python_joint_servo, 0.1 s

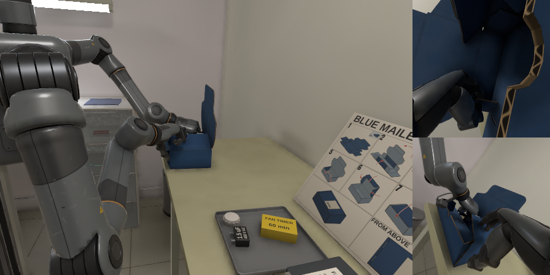R joints 3 29 -59 131 -34 -55 54, 431 38 87, 49 24 -84, 76 34 55, 73, tips 16 3 124, 28 94 125, 6 91 125, -13 40 66. L joints 84 71 -124 108 -36 -35 102, 605 176 38, 62 19 -76, -59 76 -29, 0, tips 10 -36 107, 24 -47 108, 6 -45 64, -14 -43 57. Torso joints 622. Base. Camera 74 -711 407, 52 79 -32, 84 -53 4
right.servo_j([0.046, 0.506, -1.037, 2.280, -0.594, -0.960, 0.939])
right.gripper.move(0.073)
right.move_thumb(0.016, 0.003, 0.124)
right.move_index(0.028, 0.094, 0.125)
right.move_middle(0.006, 0.091, 0.125)
right.move_ring(-0.013, 0.040, 0.066)
left.servo_j([1.471, 1.233, -2.168, 1.885, -0.632, -0.604, 1.779])
left.gripper.move(0.000)
left.move_thumb(0.010, -0.036, 0.107)
left.move_index(0.024, -0.047, 0.108)
left.move_middle(0.006, -0.045, 0.064)
left.move_ring(-0.014, -0.043, 0.057)
torso.move(0.622)
base.move(0.000, 0.000, 0.000)

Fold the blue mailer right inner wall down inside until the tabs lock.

right.servo_j([0.061, 0.346, -1.077, 2.217, -0.668, -1.175, 0.937])
right.gripper.move(0.072)
right.move_thumb(0.017, 0.003, 0.124)
right.move_index(0.028, 0.089, 0.125)
right.move_ring(-0.013, 0.040, 0.067)
left.servo_j([1.464, 1.224, -2.168, 1.873, -0.636, -0.597, 1.785])
left.move_thumb(0.021, -0.056, 0.095)
left.move_index(0.023, -0.030, 0.092)
left.move_ring(-0.013, -0.043, 0.057)
